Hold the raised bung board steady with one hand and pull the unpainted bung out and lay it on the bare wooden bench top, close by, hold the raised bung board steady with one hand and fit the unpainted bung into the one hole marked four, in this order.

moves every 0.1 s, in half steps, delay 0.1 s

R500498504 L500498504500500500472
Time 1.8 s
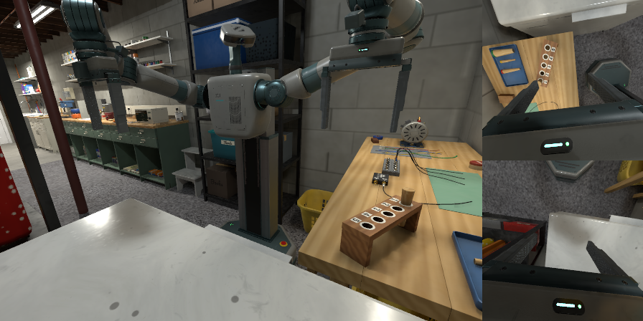C518 R409518402500600500582500443128e386471482 L564521378500600500418500557128e622461441

L504504500498502502500
L508514495494508506500
L517530485487514511500e533558510
L522542477481520517500e542562525
L526552474477524518500e543546539
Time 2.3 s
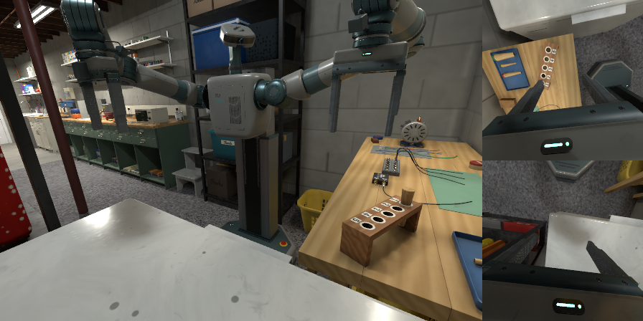C518 R409518402500600500582500443128e387471482 L566524377496600496420499560100e624465442

L528560470474528522500e540518555
L532568466472532526500e534494563
L535574464472534530500e530488562
L541578461470534532500e530508554
L543576461470534532500e531532542
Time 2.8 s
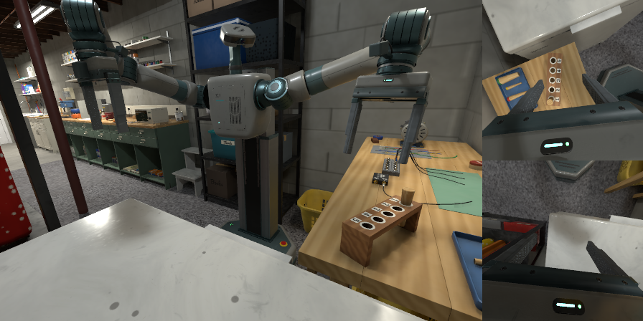C518 R409518403500600500582500443128e386471482 L572537370476595482435498576100e632469453

L536564467474528528500
L526548478480522521500
L515526489489514513500
L506510496
hold
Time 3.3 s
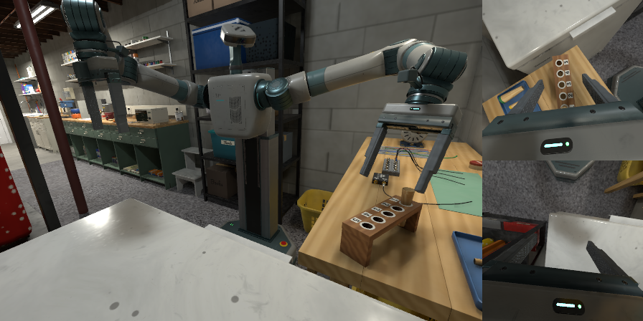C518 R410518402500600500582500443128e387471482 L578549364457587475449500586100e637475460

hold
hold
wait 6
L498496506
hold
hold
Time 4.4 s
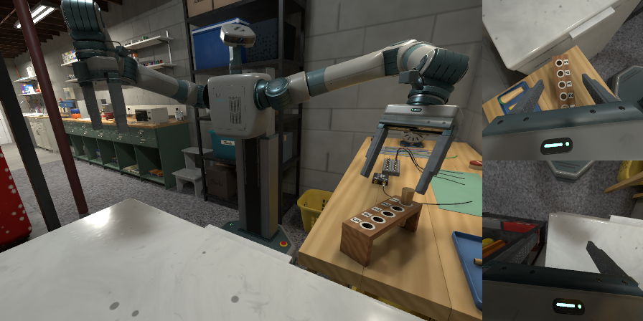C518 R409518402500600500582500443128e387471482 L578549364457586475450500586100e637475460

hold
L500496504
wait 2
L498506502
L498520502
L496544500
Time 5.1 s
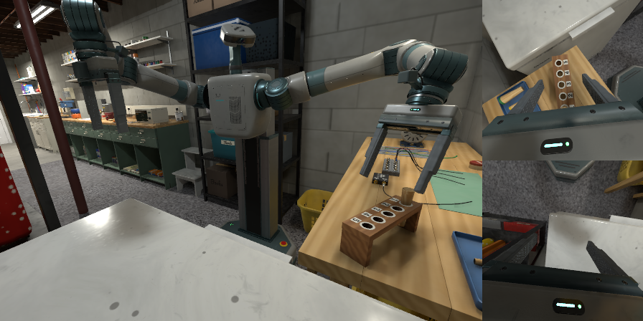C518 R409518402500600500582500443128e386471482 L578549364457586475450500586100e637475460

L496566500
L496584500
L496594500
L496590500
L496578500
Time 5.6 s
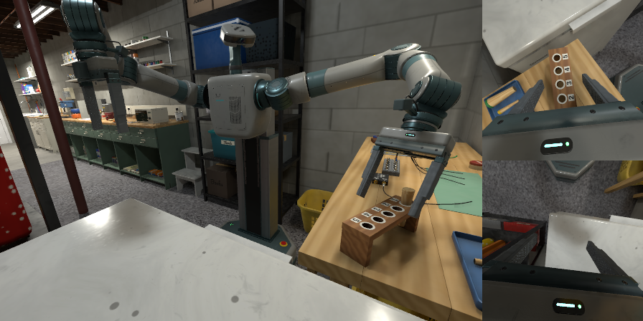C518 R409518402500600500582500443128e387471482 L577564364456586475450500586100e637479457

L498556500
L498538502
L500518502
hold
hold
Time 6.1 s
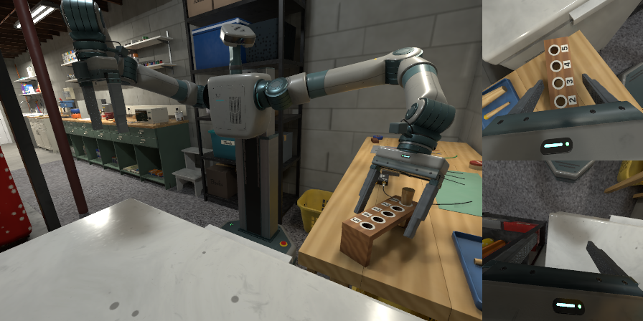C518 R409518402500600500582500443128e386471482 L577574363456586475450500586100e636482453

L500498502500500500460
L500498502500500500460
L500498502500500500460
L500498504500500500460
L500498504500500498490
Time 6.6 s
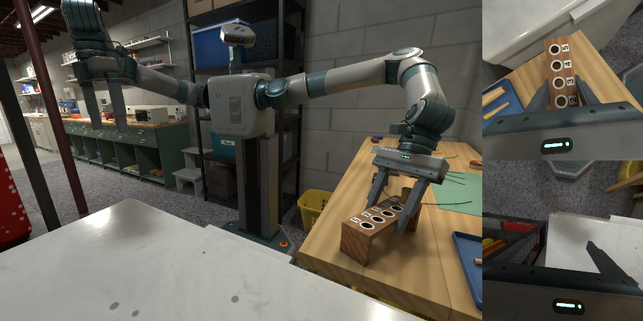C518 R409518402500600500582500443128e386471482 L577574363456586475450500586060e636483453

L500498504500500498490
L500498504500500500490
L500498504500500500500
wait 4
L500488502
L500474502
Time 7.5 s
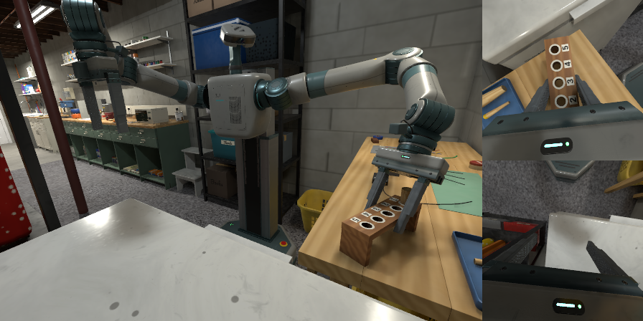C518 R409518402500600500582500443128e386471482 L577574363457587475449500586060e636482453

R502500502 L498452502
R504500502500504496500 L496436502498498500500
R512508499501510490500 L486424499498490500500
R523516494503518482464 L472426496500482500500
R537526485504528472500 L453438491500470500500
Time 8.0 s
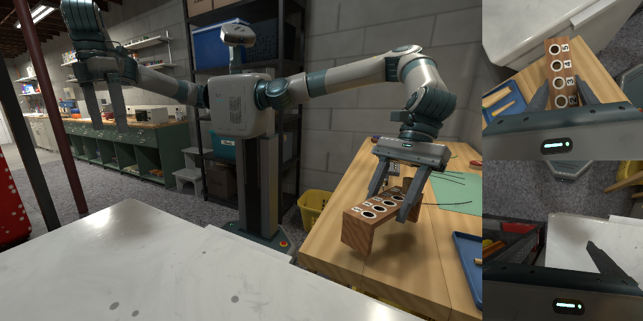C518 R410518402502600501581499442128e387471482 L576566363457587474448500585060e636480456

R550534475507536464500 L437456485500460500500
R558540472507542458500 L423474482500450500500
R562542470507544456500 L415486482500446502500
R562542468507548454500 L411494482500442502500
R565542467507548452500 L407494481498440502500
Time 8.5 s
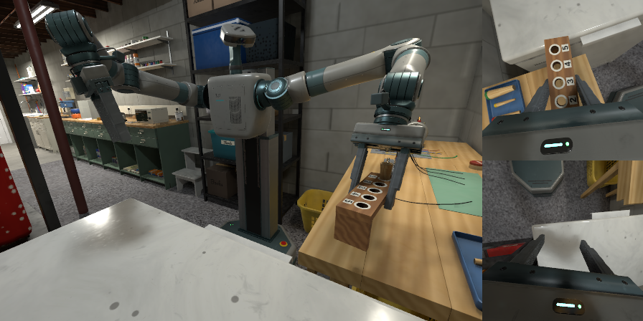C518 R420525397525597502563485424092e389480478 L564558360467587464427501568060e634476452

R565542465508548450500 L407494481498440502500
R565542465508548450500 L409494479498438502500
R563540464507550452500 L411496480498436502500
R563538462507550452500 L413496480498436502500e404704387
R563538462508550450500 L411494480498436502500e374692385
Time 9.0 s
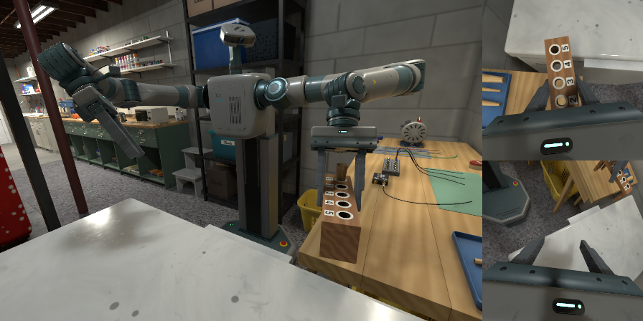C518 R433534389555584493527475407092e386494477 L546558356484587454405500533060e627496435

R563538460508550448500 L407492483498436500500e348662385
R561540460508550448500 L403494485498436500500e327630389
R559538458508552448500 L401494487498434500500e325588399
R559538458508552448500 L401494487500434500500e328548409
R557538458508552448500 L401494489500436498500e337506418
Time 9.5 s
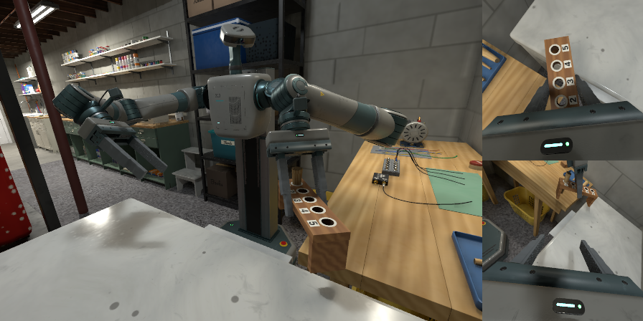C518 R445543380574562475485479403092e381513481 L528558351506587451401500488060e599528414

R553536460508548450500 L400494491500438498500e353462425
R547532463505544456500 L404494491498438498500e364426432
R538526471505536464500 L407492489498438500500e372410443
R528518480502528474500 L409494489498438502500e369410453
R519510487501518482500 L414496492498442502500e372424465
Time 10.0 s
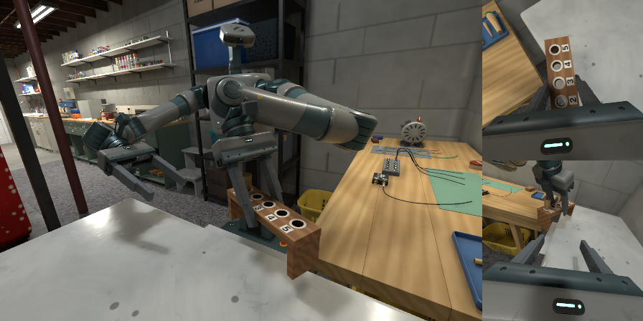C518 R455550372579539452450495413092e381532486 L508559349528587459416501446060e569521399

R510504495501510490500 L422506494498448500500e381450477
L438518496498458500500e401472487
L454530499500470500500e424482493
R502498504 L472536500500482502500e456490497
L486532501e478492498
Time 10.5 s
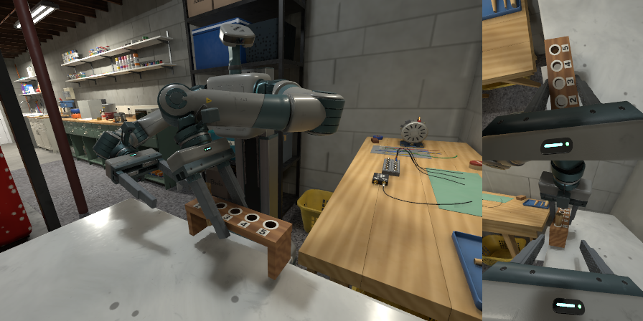C518 R458552370577534446443500418092e381536488 L494562347541586471440501420060e547511394

L494526504e490494499
L498520504e494494500
Le494494500
L500504504500500500500
hold
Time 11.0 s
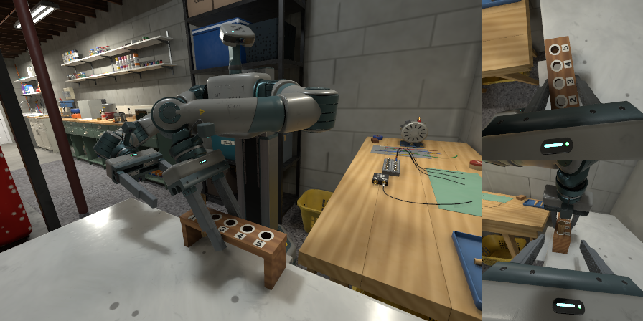C518 R458552370577534446443500418092e381536488 L492567346541586471443500418060e545509393

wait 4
R500496504
hold
hold
R500496504
hold
hold
hold
L500506502500500500530
hold
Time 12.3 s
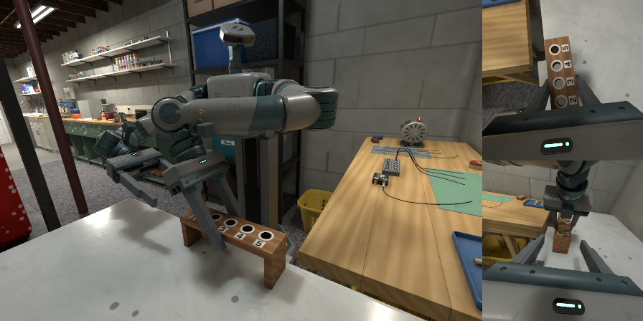C518 R458552370577534446443500418092e381536488 L492567346541586471443500418060e545508393

L500504502
hold
L500488504e496490500
L500472504500504500500e496472498
L498448502500510498500e498442496
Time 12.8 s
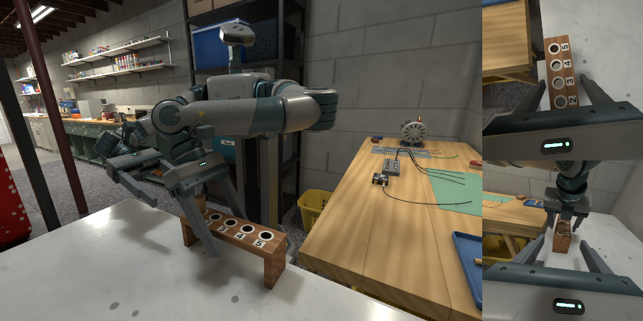C518 R458552370577534446443500418092e381536488 L492568346541587471443500418090e545508393

L498418504498518498500e506406500
L494400506496528496500e512386505
L489398515494542496500e523386510
L482414525492556493500e531414510
L475438534488572493500e541448509
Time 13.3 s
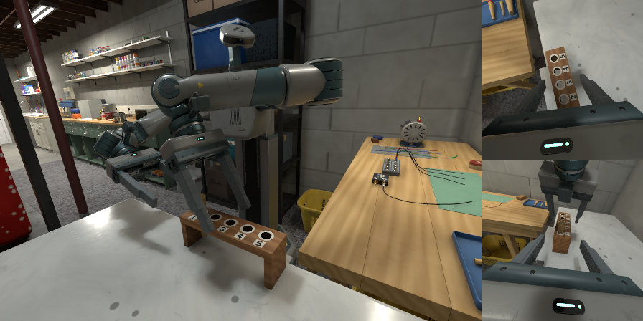C518 R458552370577534446443500418092e381536488 L491553347538585464432500427090e547491394

L469458540487582491500e553470510
L463472543484588493500
R502500500 L463480545484588495468
R510506495 L461486545484590497500
R523516486 L461494545484588499500e585514516
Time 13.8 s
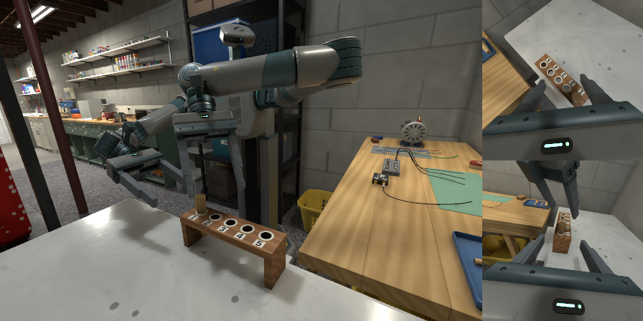C518 R458552370577534446443500418092e381536488 L485544354515579441404499474078e559483396

R542530475 L463502543484586499500e587520518
R548536469 L467514542486576501500e577524520
R548532471 L471530536488562501500e561528516
R533524480 L480538529492544501500e547534511
R519512489 L485538519496528502500e530530506
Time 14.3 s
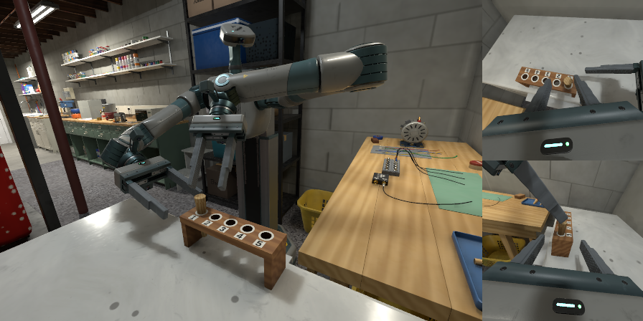C518 R465557365578534447443500418092e389538483 L478546361480572434404500529058e576487400

L491528513498516502500e516522503
hold
hold
R500496504
hold
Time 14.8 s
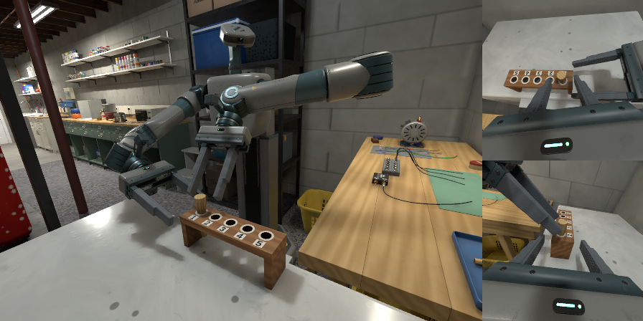C518 R468559363577534446443500418092e392539482 L476551364471571436409500542058e579491401

L500498502
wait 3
R506500498 L498500500500500500497
R512504495 L496504496
R525508486 L495510490
R533512480 L493514487
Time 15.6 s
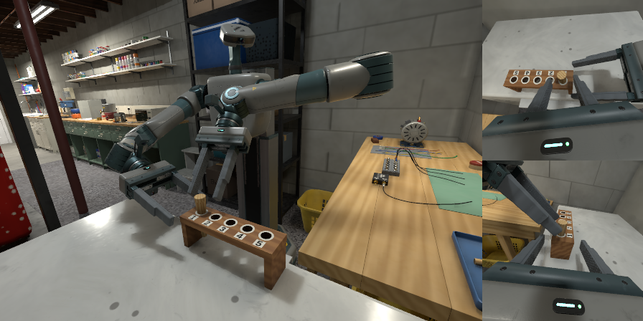C518 R468560363577534446443500418092e393539481 L476552363471571436409500542055e580491401

R538514477 L493514487
R538514479 L495510490
R527510484 L496504494
R519506489
hold
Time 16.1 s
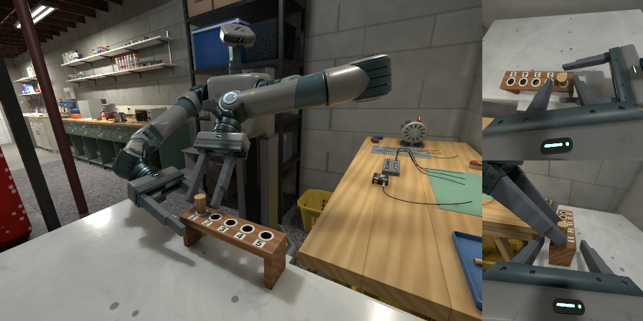C518 R475563358578534447443500418092e401539477 L475555360471571436409500542055e578492400

R504498500
hold
R502496504500500500460 L500498504500500500460
R500498504500500500460 L500498504500500500460
R500498504500500500460 L500498504500500500460
